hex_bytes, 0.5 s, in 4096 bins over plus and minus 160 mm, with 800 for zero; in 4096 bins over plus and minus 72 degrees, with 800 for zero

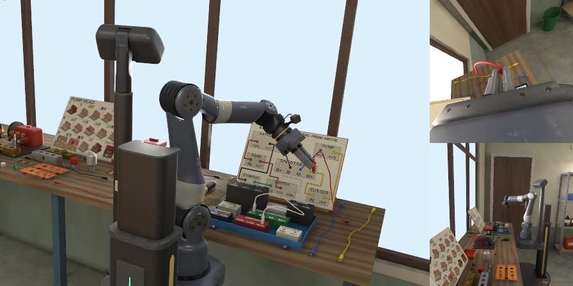R 335 395 1278, 70 63 -34, -51 11 -85, 11. Base. Camera 674, 2 26 96, 100 -7 0

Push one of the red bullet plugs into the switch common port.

17996567892E7807E0FF0800800800
